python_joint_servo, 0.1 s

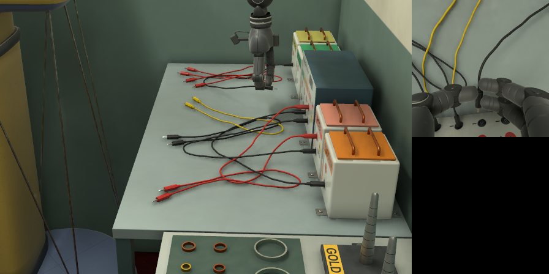R joints 90 26 -117 106 -64 -11 90, 693 -89 81, 6 -2 -100, 21 98 -1, 1, tips 0 -15 159, 15 6 161, -15 11 161. Torso joints 883. Base. Camera 603 -1705 682, -4 90 -43, 100 5 0
arm.servo_j([1.570, 0.455, -2.043, 1.845, -1.125, -0.198, 1.578])
arm.gripper.move(0.001)
arm.move_thumb(0.000, -0.015, 0.159)
arm.move_index(0.015, 0.006, 0.161)
arm.move_middle(-0.015, 0.011, 0.161)
torso.move(0.883)
base.move(0.000, 0.000, 0.000)

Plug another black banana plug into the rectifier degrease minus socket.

arm.servo_j([1.576, 0.428, -2.117, 1.730, -1.028, -0.159, 1.380])
arm.gripper.move(0.000)
arm.move_thumb(0.000, -0.003, 0.152)
arm.move_index(0.015, -0.004, 0.155)
arm.move_middle(-0.015, 0.000, 0.155)
torso.move(0.884)
